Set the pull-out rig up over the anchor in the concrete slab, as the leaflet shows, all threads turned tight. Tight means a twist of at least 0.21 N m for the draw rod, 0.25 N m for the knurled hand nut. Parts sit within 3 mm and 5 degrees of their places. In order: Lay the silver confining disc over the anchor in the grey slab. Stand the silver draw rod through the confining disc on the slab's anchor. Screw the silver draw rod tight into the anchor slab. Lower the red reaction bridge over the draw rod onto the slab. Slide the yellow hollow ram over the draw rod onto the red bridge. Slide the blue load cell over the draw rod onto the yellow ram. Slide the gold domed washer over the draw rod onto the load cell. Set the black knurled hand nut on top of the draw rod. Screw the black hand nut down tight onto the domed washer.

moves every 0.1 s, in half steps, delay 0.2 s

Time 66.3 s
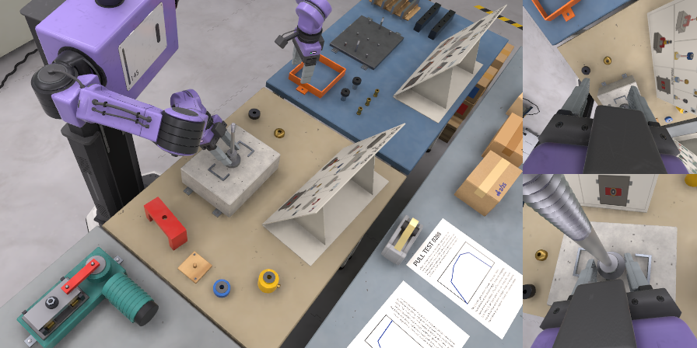C556 R503786460563573474462500407067e473695408 L551740506500600500527500404070e514667579

R473470508502502502500
R455458511505504503500
R441462495514510514500e482478464
R431478472527520530500e462480421
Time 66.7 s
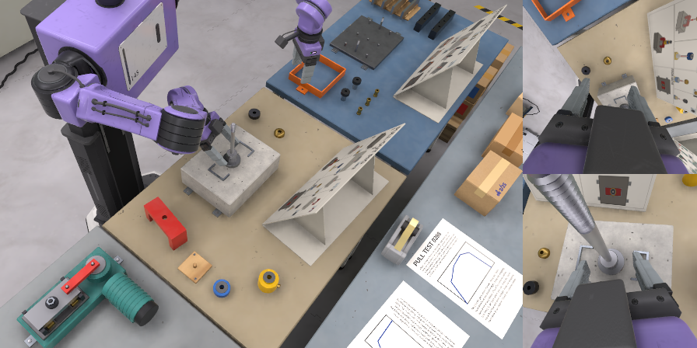C556 R500783461563574475462501408080e473694408 L551740506500600500527500404070e514667579

R431498436537530545500e428486375
R435510407542536552500e392492347
R440520388538536551500e370500352
R443520381533534545500e357500372
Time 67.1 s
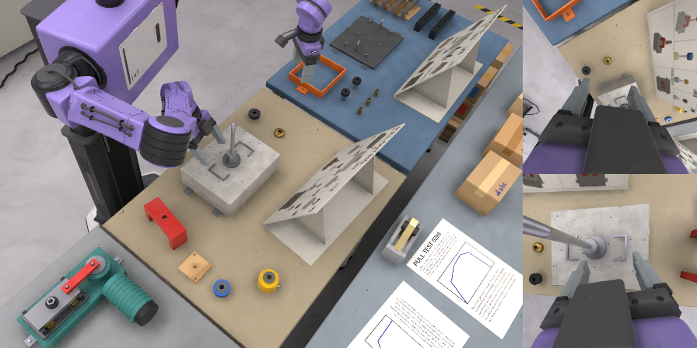C556 R488779455543588481449507414080e467689396 L552740507500600500527500404070e514667579

R443522381524530539500e357506398
R443524381519524533500
R443526381514518526500
R443528381509514521500
